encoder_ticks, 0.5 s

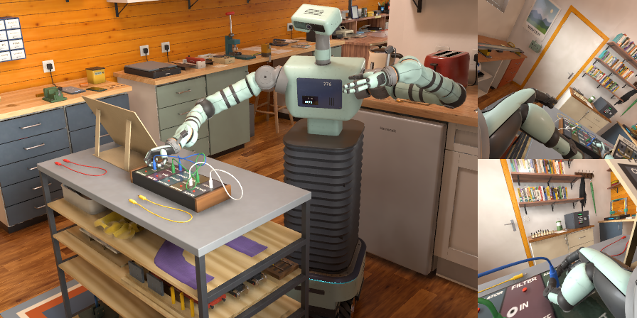R joints 33 64 -25 84 16 -48 148, 653 -487 64, 82 22 -53, 34 -93 14, 2, tips 18 28 91, 16 46 92, 6 38 53. L joints 56 80 -16 108 128 -47 84, 515 187 380, -3 -98 -18, -99 1 13, 81, tips 13 10 103, 18 -89 104, 3 -89 105. Torso joints 190. Base. Camera 2167 454 748, -87 -35 -35, -36 93 -4
2425,2774,1767,3007,2225,1504,3726,2,18,28,91,16,46,92,6,38,53,2686,2960,1863,3282,3504,1509,3007,81,13,10,103,18,-89,104,3,-89,105,190,0,0,2048

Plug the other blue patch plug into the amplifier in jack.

2418,2762,1768,2994,2204,1517,3729,0,17,48,78,20,28,78,6,38,53,2692,2958,1858,3280,3501,1509,3011,81,13,10,103,18,-89,104,3,-89,105,189,0,0,2048
